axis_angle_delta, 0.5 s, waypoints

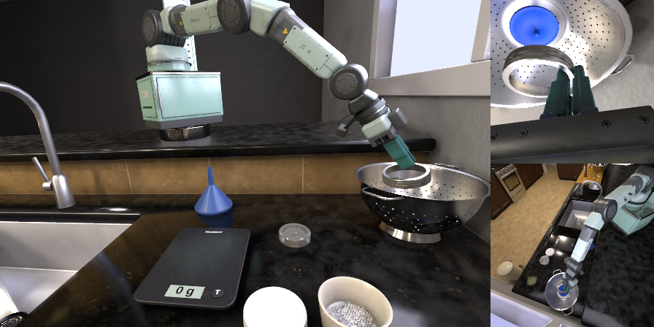R 701 231 152, 48 32 -82, -28 94 20, 9. Camera 909 -370 315, -78 56 -27, 60 80 -6

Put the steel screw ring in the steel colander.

position: 0.0 0.0 -5.5; gripper: 0.0
